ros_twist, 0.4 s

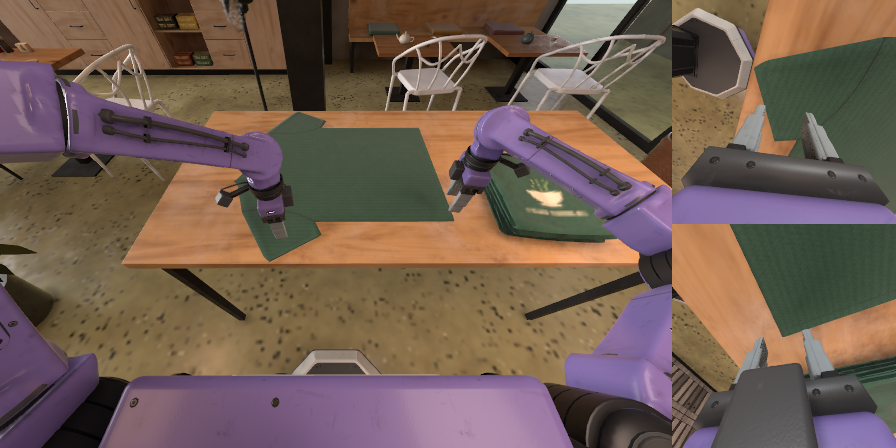R 535 -325 82, -1 0 -100, 98 -19 -1, 52. L 454 141 80, 0 0 -100, 98 19 0, 52. Base. Head 0 54. Camera 123 0 542, 58 0 -81, 0 -100 0

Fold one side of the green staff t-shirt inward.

right_twist: {linear: {x: 0.026, y: -0.019, z: -0.058}, angular: {x: 0.00, y: 0.01, z: 0.28}}
right_gripper: {position: 0.052}
left_twist: {linear: {x: -0.006, y: -0.014, z: -0.052}, angular: {x: 0.00, y: 0.00, z: -0.28}}
left_gripper: {position: 0.052}
cmd_vel: {linear: {x: 0.000, y: 0.000}, angular: {z: 0.000}}
head: {pan: 0.00, tilt: 0.00}
